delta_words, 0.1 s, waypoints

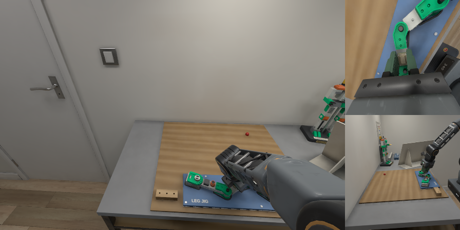R 246 540 340, 38 90 21, 49 0 -87, 21. Base. Camera 622, 0 57 82, 100 0 0

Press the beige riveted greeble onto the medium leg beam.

R up 1 away 1 tipaway 0 close 20 B500500500
